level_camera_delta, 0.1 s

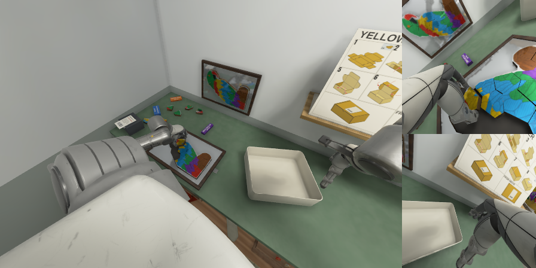R 405 415 227, 0 100 0, 77 0 64, 104, tips 9 -10 133, 25 112 135, 7 113 135, -11 113 131. L -123 681 568, 0 100 0, -65 0 -76, 37, tips 13 -14 134, 16 -85 135, 7 -48 68, -11 -47 60. Base. Head 50 47. Camera 720, 0 73 68, 100 0 0

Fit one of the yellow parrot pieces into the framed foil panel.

R500500500 L502507499500500500485t500491499i500509499m500501500r500500500 B500500500
